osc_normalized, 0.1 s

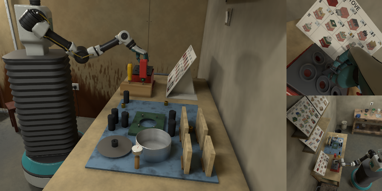R 675 -170 148, 10 -9 -99, 97 -20 11, 0, tips 16 40 124, 22 55 126, 2 54 125, -13 49 122, -28 51 109. Base. Camera 431 -1493 505, 17 90 -40, 98 -18 3

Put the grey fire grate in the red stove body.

[0.002, -0.001, -0.019, -0.001, -0.010, -0.009, 1.00, 0.000, 0.000, 0.000, 0.000, 0.000, 0.000, 0.000, 0.000, 0.000, 0.000, 0.000, 0.000, 0.000, 0.000, 0.000, 0.000, 0.000, 0.000]
